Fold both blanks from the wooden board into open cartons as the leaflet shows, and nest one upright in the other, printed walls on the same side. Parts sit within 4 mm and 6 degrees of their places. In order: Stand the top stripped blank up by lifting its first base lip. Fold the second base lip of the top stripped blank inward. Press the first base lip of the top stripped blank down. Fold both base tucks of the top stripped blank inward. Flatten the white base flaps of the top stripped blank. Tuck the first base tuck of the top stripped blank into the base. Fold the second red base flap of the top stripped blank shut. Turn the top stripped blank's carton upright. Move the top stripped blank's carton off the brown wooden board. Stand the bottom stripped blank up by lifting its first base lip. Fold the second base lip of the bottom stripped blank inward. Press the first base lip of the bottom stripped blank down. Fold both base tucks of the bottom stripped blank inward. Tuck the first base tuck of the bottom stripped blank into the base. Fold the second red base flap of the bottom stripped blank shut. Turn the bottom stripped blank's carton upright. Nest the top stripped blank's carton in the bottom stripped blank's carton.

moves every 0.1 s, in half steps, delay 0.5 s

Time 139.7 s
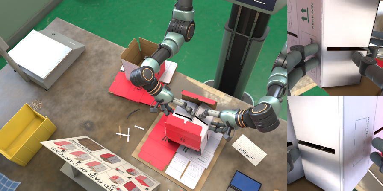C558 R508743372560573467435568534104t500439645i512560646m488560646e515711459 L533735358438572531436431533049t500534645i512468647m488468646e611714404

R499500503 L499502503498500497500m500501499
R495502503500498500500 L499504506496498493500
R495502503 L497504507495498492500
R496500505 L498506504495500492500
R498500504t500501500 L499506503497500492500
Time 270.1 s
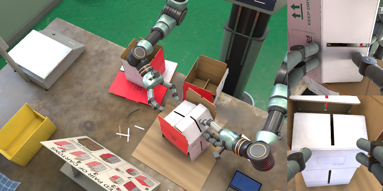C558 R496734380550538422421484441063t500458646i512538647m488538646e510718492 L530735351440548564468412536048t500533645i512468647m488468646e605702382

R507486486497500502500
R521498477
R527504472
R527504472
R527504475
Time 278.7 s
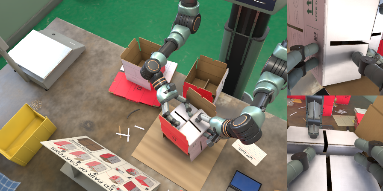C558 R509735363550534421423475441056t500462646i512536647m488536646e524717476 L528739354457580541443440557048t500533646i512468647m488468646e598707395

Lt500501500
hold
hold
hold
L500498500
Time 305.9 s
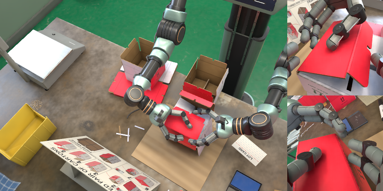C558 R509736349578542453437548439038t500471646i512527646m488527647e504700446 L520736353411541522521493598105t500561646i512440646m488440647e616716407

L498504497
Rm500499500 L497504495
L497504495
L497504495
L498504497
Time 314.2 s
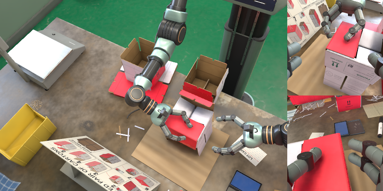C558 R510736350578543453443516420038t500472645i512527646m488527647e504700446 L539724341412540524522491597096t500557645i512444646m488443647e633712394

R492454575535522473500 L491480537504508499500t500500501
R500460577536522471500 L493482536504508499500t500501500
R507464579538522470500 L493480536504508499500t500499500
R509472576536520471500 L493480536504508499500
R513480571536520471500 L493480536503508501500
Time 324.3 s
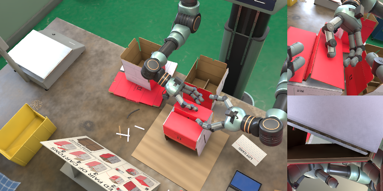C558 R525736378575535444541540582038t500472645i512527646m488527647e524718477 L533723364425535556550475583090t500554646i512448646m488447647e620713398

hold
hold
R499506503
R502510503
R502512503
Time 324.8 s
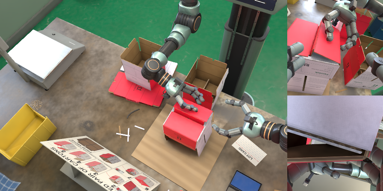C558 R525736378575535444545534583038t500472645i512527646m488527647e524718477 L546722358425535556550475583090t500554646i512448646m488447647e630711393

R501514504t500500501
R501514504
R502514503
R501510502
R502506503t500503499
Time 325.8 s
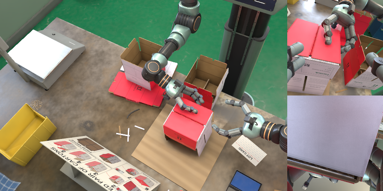C558 R525739378575536445545533583039t500471646i512527646m488527647e524718477 L545722358425535556550474583090t500554646i512448646m488447647e630711393

hold
R501500504 L501500502502498499500t500496500i500505500m500504500
R501492509 L502508499509492492500t500488500i500512500m500512500
R502482513t500503499 L501518494518486483500i500513500m500512500
R493472519 L500524493525484479500t500491500i500512500m500512500
R488470522t500499500 L500524493526482478500i500512500m500512500
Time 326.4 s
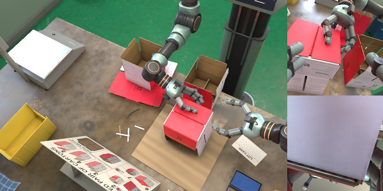C558 R525740378575536445545534583039t500471646i512527646m488527647e524718477 L545722358425535556550474583090t500554646i512448646m488447647e630711393

R492480517t500498501 L499514496516488485500t500496500i500512500m500512500
Lt500493500i500512500m500512500
Lt500489500i500512500m500512500
Lt500488500i500512500m500512500
Lt500488500i500510500m500511500
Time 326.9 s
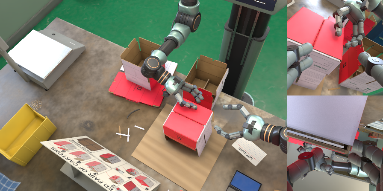C558 R524736381575536445545533583036t500474645i512527646m488527647e524718479 L546727356424536554537456582064t500542646i512462646m488461647e631711393

Lt500487500i500505500m500505500
R499498503 Lt500497500i500501500
R498498501 Lt500491497i500508498m500508498
Lt500496500i500502500m500502500
Lt500491497i500505498m500506498
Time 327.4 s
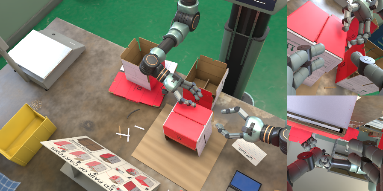C558 R523734382575536445545533583038t500472646i512527646m488527647e523718481 L546728355424537553532451581034t500530646i512479647m488478647e631711393

Lt500484494i500511496m500511496
Lt500500501i500498501m500498501
R492488503494496506500t500509500i500492500m500491500 L498502501505496497500m500495502
R474468500484488515500t500504499i500498500m500497499 L496512498514490488500
R461460499477484523500t500515495i500490497m500488496 L492520496521486481500
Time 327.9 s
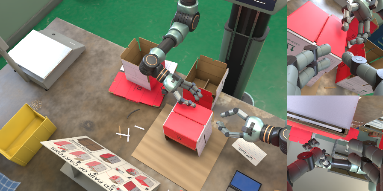C558 R523734382575536445545533583038t500472646i512527646m488527647e523718481 L545728355424537553532451581015t500518645i512486646m488486646e631711393

R456466502473482525500t500505500i500496500m500494500 L491522494522484479500
R455478508473480525500t500502501m500497501 L491520494522484479500
R453490512473480525500t500499503i500499502m500499502 L492520496523484480500
R453502512473480525500t500499500m500500501 L493520497523484480500
R452510510472480526500t500513495i500491497m500490496 L493522497523484480500
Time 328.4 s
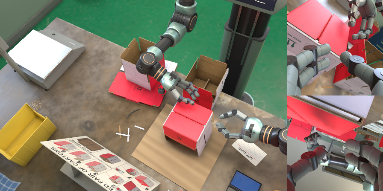C558 R519730382575538446537543582028t500477645i512523646m488522646e520718480 L545730355423538552525444579014t500516645i512485647m488485646e630712393

R452518507472480523500t500501500i500497500m500499500 L493520497521484481500
R450526504472480523500t500506498i500495498m500495498 L493522497522484479500
R455532501475482524500t500494503i500502502m500504502 L495522496522484479500
R460536498475480524500i500502501m500503501 L496520498521484481500
R467540493472480523500 L494520499521484481500
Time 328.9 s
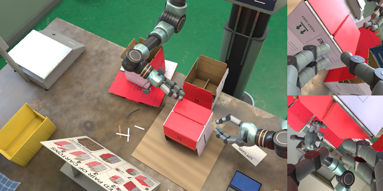C558 R506727384576543450509568572018t500482645i512518647m488517647e507715478 L542737353423542549501425566015t500517645i512485647m488484647e627712393

R476546489472480523500 L494522499521484481500
R487550487474480522500 L496520501521482481500
R501552483472480523500 L496522501523482480500
R507542486479484519500 L497516502516488485500
R506518494489492509500 L498506501507494493500
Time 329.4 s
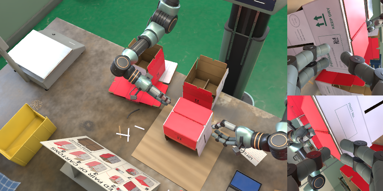C558 R493736383575547453480584551015t500484645i512515647m488515646e497712476 L541743351425546547477415547015t500517645i512485647m488484647e624712393

L501498502
hold
hold
hold
hold
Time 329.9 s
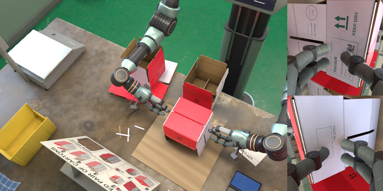C558 R492749379574550455458587526016t500483646i512516647m488516646e496709469 L539749351426550545457413526015t500517645i512485647m488484647e621712394

L502498499
hold
hold
hold
R507498496 L490498507
R513500491 L479498509
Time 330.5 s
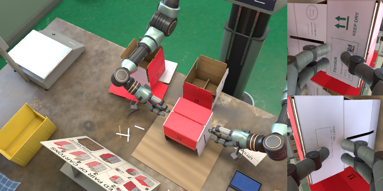C558 R492749379574550455457587526016t500483646i512516647m488516646e497709469 L539749351426550545457413526015t500517645i512485647m488484647e621712394

R515498490 L479498509
R514494493500502500500 L487494509
R511470498498502497500 L492472510502502503500
R508448502496500493500 L496448508504502507500t500503501
R506438506491502487500t500496501 L497438507507502514500t500505502
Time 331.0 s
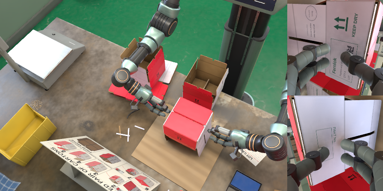C558 R492749378574550455457587526016t500483646i512516647m488516646e497709468 L538749351426550545457413526015t500517645i512485647m488484647e621712394

R507438507487502480500t500495501 L496438508512502521500t500506502
R506444506484502475500t500494502 L494442509516504525500t500507502
R508450504481502472500t500492502 L494448509518504527500t500508503
R508458504481502472500t500491503 L494458509519502528500t500509503
R508462502481502472500 L492464510519502528500t500509503
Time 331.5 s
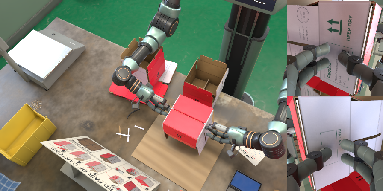C558 R494742377575547453460588524012t500487644i512516647m488516646e498710468 L535742352425547546460411524011t500513644i512485647m488484647e619712394

R510464501481500472500t500491504 L492466510517502530500t500509503
R512468500481500472500t500491504 L492466510517500530500t500509503
R509470499481500472500t500490504 L493470507519500528500
R507472500479500475500 L496474508514502529500t500508503
R508482502469500496500 L498482508491502530500
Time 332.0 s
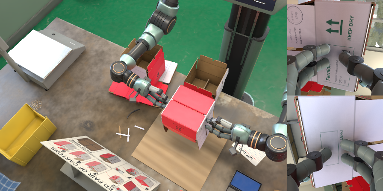C558 R495728379582520446483598511013t500486644i512516647m488516646e496711473 L534728353418520553483402511013t500514644i512485647m488484647e621711392

R511492502457500519500t500501500 L499494510465500530500t500499500i500497501m500498501
R513498506440500537500t500506498 L502498513443500540500t500494498m500497501
R513500508426500548500i500503502m500503502 L503500515426502548500
R513502508418498554500t500505498i500504502m500504502 L503504515418502554500t500496499i500495502m500496502
R512504507413498557500 L502506513414500559500m500495502
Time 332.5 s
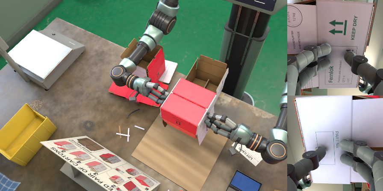C558 R495720379583491445505600492021t500477648i512514646m488514646e496710473 L533720354417491555509400498020t500523647i512486646m488486646e619710391

R511508505410500559500i500505502m500504502 L500508512411500561500t500499500i500495502
R511508502407500559500m500505502 L499508510408500560500i500494502m500495502
R511510502406498561500i500505502 L499508510406502561500
R509510499406498561500i500505502m500505502 L497510509406502561500
R508510497408498560500i500506502 L493510504408502560500i500494503m500495503
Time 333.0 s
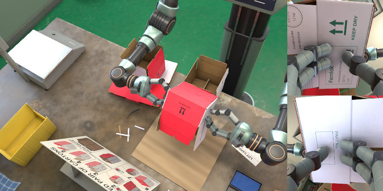C558 R497721382587493451470571436015t500482646i512514646m488514646e495710471 L535721356421493561547430553015t500518646i512486646m488486646e618710390

R506508494410498559500m500505502 L492510503410502559500
R504508492408498560500m500506502 L491508501408502560500
R503506491411500558500 L490506499411500558500m500495502
R505504489415500556500i500506503m500506503 L490504499416500555500
R504502488425500549500i500506503 L490504499425502549500
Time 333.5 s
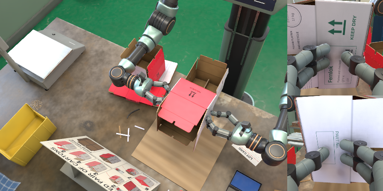C558 R497725382588503453455477414015t500483645i512514646m488515646e495709471 L536725357422503563562523575015t500517646i512485646m488485646e618710390

R503500491438498541500 L488500500438502541500
R506498491451498535500i500506502 L488498500450500533500
R507498493473500520500m500505502 L492498505472500519500
L493498507
hold
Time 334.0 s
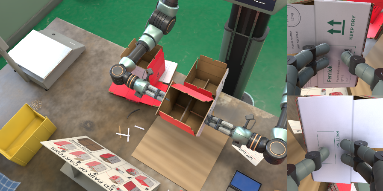C558 R496728380585510448489407465016t500483645i512516646m488516646e495710473 L535727355419510557528593524016t500517646i512484647m488484647e620710391

Li500495501
R509500496499500503500 L492502505497500499500
R502522492506500513500 L488524500491500489500m500495501
R496546486513498523500 L486548493485500481500m500495501
R493558483516498528500m500505501 L483560489482500476500
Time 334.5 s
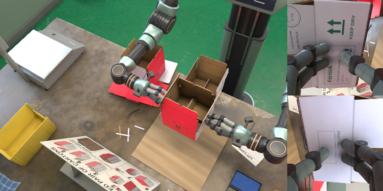C558 R495728379583511445509401494016t500483645i512516647m488516647e496711474 L534728354417510555509599495016t500517646i512484647m488484647e620711391

R492562481517500530500 L483566489481500474500i500495502
R492560484517500530500 L483564489481500474500
R492558484517500530500i500505502 L485562491482500476500m500495502
R496560486517500530500 L487562492481498474500
R498560489516500528500 L489562495481498474500
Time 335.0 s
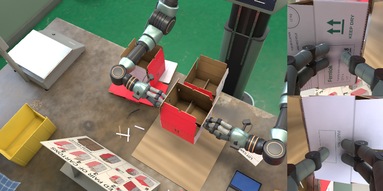C558 R493735378581523446520403488017t500483645i512517647m488516647e495710472 L533736352418522553518598488016t500517646i512484646m488484646e618710390

R500566493514500522500 L492566498487500480500
R505568497511500517500 L495570503490500485500
R506554498 L496554505
R506536498i500505501 L497536507i500495502
R506518498 L497518507499500498500
